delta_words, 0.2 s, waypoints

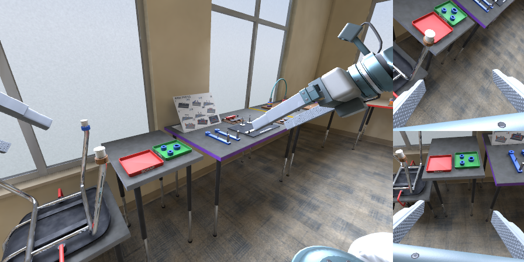R 199 131 395, -50 64 58, 83 17 53, 128. L -365 130 320, 41 71 57, 89 -44 -10, 128. Base. Camera 478, 0 35 94, 100 0 0

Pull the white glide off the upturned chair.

R left 4 down 1 away 2 tipaway 0 L right 1 down 1 away 2 tipaway 0 B500500500
